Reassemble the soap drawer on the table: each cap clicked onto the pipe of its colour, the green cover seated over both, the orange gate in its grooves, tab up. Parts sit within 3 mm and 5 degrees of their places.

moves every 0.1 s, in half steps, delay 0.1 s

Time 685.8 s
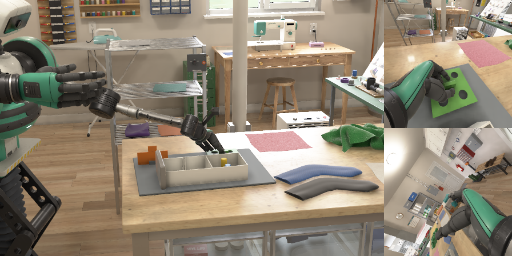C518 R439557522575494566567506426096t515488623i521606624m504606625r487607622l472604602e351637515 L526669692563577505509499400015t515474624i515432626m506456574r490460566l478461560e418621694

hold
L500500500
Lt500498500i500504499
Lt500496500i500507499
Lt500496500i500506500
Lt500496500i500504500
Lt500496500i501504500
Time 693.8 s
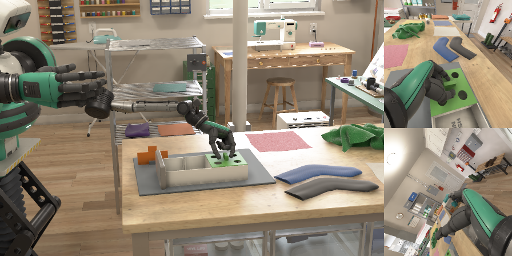C518 R439557522575494566567506426096t515488623i521606624m504606625r487607622l472604602e351636515 L525657653514577438402502480016t515476624i515434625m507456574r490460566l479461559e411623703

Lt498499500e494534456
L500500498e495522466
L500494498e497510484
L496482500500494498500
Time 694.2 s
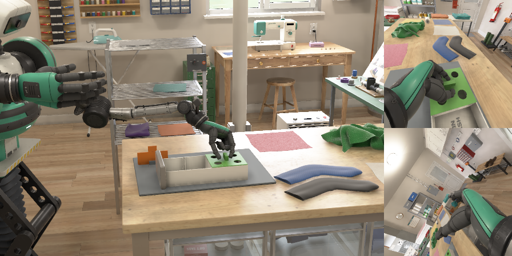C518 R439557521575494566567506426096t515488623i521606624m504606625r487607622l472604602e351637515 L524657653513577438402501480014t515475624i515434625m507456574r490460566l479461560e410629695

L488472502500484498500t500500501
L470468509500474498500t501498500
L452472514500466500500
L439478518500462500500
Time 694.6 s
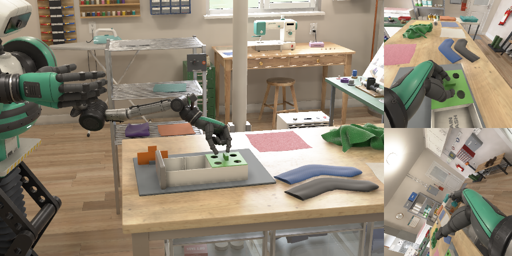C518 R439557522575494566567506426096t515488623i521606624m504606625r487607622l472604602e351637515 L519651656525577441407501463013t514474625i515434625m507456574r490460566l479461560e403634698

L433480522500460498500t501499500
L429484525500462498500
L425486525500462500500
L425490525500462500500
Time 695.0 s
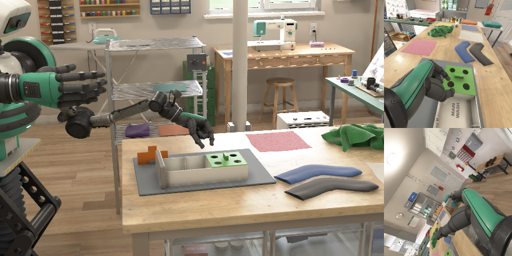C518 R439557522575494566567506426096t515488623i521606624m504606625r487607622l472604602e351637515 L507648661540576449420502441013t515473624i515434625m507456574r490460566l479461560e393641699

L425492525498462500500
L427494525498462500500
L425494525500460500500e448520488
L425498525500460500500
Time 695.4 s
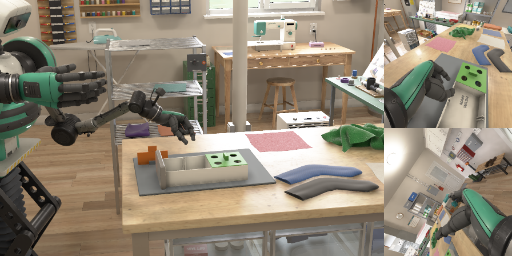C518 R439557522575494566567506426096t515488623i521606624m504606625r487607622l472604602e351637515 L490646669554575463443501418012t515473624i515434625m507456574r490460566l479461560e377648697

L427500525500460500500
L427504525500462500500
L427506525500462500500e453512484
L429510524500460502500e457508483
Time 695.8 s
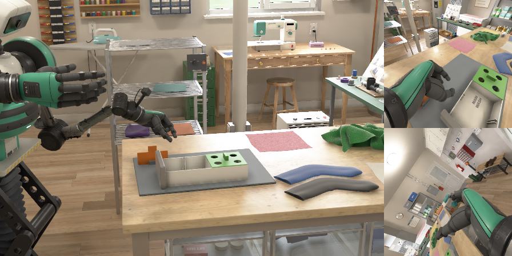C518 R439557522575494566567506426096t515488623i521606624m504606625r487607622l472604602e351637515 L476646674562575477465501406012t515473624i515434625m507456574r490460566l479461560e369650694

L433514524500460502500e461508479
L443518520500460500500e467508473
L454522514500460500500e479508471
L468520507500464500500e495506468
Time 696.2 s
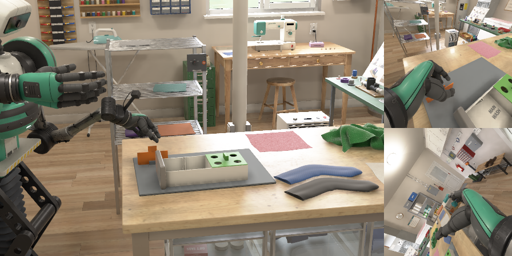C518 R439557522575494566567506426096t515488623i521606624m504606625r487607622l472604602e351637515 L462650681567574498497500400012t515473624i515434625m507456574r490460566l479461560e359652689

L480516505500470500500e507504480
L490514502500478502500e514502492
L496508502500488502500e512502496
Le506502496
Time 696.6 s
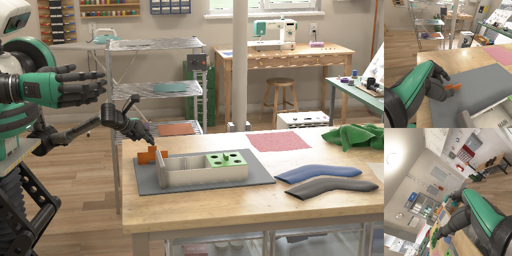C518 R439557521575494566567506426096t515488623i521606624m504606625r487607622l472604602e351637515 L459652682566575508513499401012t515473624i515434625m507456574r490460566l479461560e360653686

L500502500500498500500
hold
hold
L498504506500496500500t500498500i500501500
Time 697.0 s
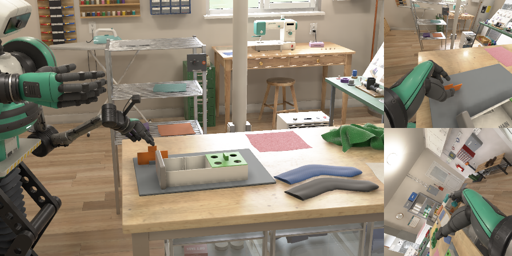C518 R439557522575494566567506426096t515488623i521606624m504606625r487607622l472604602e351637515 L459653682566575509514499401012t515473624i515434625m507456574r490460566l479461560e361653686

L496512512498494500500t500499500
L496520510
L498526502
L500526500
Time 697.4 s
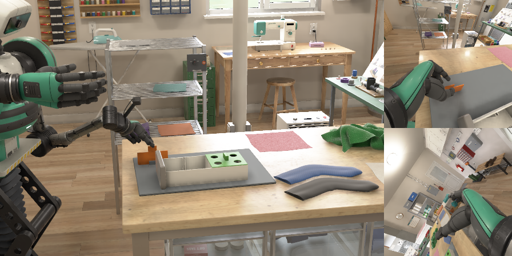C518 R439557522575494566567506426096t515488623i521606624m504606625r487607622l472604602e351637515 L459656683566575510517498401011t515472624i515435625m507456574r490460566l479461560e360653686

L500522500
L500514500
L500508500
hold
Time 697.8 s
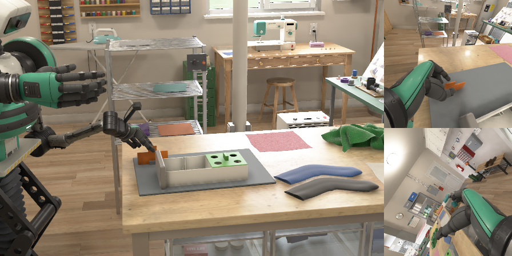C518 R439557522575494566567506426096t515488623i521606624m504606625r487607622l472604602e351637515 L459660683566575510517498401011t515472624i515435625m507456574r490460566l479461560e358653685

hold
L500500500
hold
Lt500497500i500503500
Lt500495500i500505500
Lt500495500i500505500
Lt500495500i500505500
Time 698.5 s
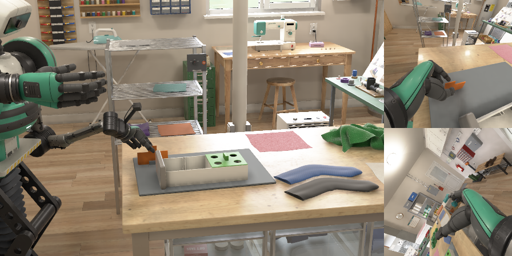C518 R439557522575494566567506426096t515488623i521606624m504606625r487607622l472604602e351637515 L459660683565575510517498401008t515469625i515437626m507456574r490460566l479461560e358653685

Lt500495500i501505500
Lt500495500i501505500
Lt500495500i501506500
Lt500495500i501505500
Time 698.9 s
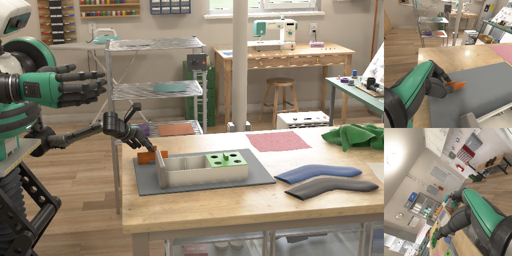C518 R439557522575494566567506426096t515488623i521606624m504606625r487607622l472604602e351637515 L459660683565575510517498401000t515463625i516444626m507456574r490460566l479461560e358653685

L500498500t500495500i501505500
L500494500t500497498i500504498
L500486500t501493497i501508497m500500498r500500497l500499498
L500478500t501491496i501508496m500500497l501500497e510498504
